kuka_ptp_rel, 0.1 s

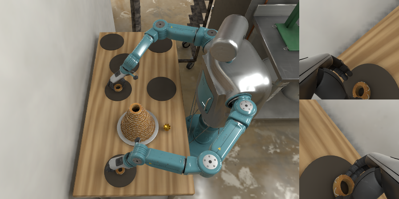R joints 97 34 -98 83 59 -55 54, 650 -170 904, 2 0 -100, 99 13 2, 47, tips 15 15 124, 22 77 125, 4 77 125. L joints 94 47 -87 71 68 -54 30, 678 343 933, 2 0 -100, -100 0 -2, 53, tips 15 -13 125, 21 -81 125, 4 -81 125. Torso joints 260. Base. Camera 575 629 1976, -9 -53 -84, -99 15 1

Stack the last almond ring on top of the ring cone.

R: PTP_REL {A1 0.91, A2 -0.42, A3 0.56, A4 0.36, A5 0.68, A6 -1.35, A7 0.03}
R: GRIP(32.2)
L: PTP_REL {A1 -0.27, A2 -0.19, A3 0.00, A4 -0.37, A5 -0.04, A6 0.29, A7 -0.11}
L: GRIP(54.2)
